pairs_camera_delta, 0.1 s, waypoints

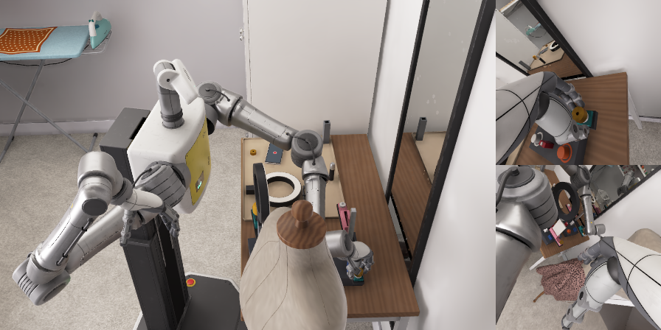R -246 169 1263, -5 88 48, 88 -19 43, 104, tips 9 -10 133, 25 112 135, 7 113 135, -11 113 131. L 355 347 1660, 2 75 66, -80 41 -45, 34, tips 15 -26 134, 26 -75 136, 7 -78 135, -11 -43 71. Base. Camera 1515, -4 -76 -65

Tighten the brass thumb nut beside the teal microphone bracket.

R: position x=+0 y=+0 z=+0 rotation rx=+0.1 ry=+0.0 rz=+0.2 thumb thumb_x=+0 thumb_y=+0 thumb_z=+0 index index_x=+0 index_y=+0 index_z=+0 middle middle_x=+0 middle_y=+0 middle_z=+0 ring ring_x=+0 ring_y=+0 ring_z=+0 | L: position x=+0 y=+0 z=+0 rotation rx=+0.6 ry=-6.3 rz=-5.7 grip=-7 thumb thumb_x=+1 thumb_y=-3 thumb_z=+1 index index_x=+0 index_y=+5 index_z=+0 middle middle_x=+0 middle_y=+5 middle_z=+0 ring ring_x=+0 ring_y=+0 ring_z=+0 | base forward=+0 left=+0 turn_left=+0.0
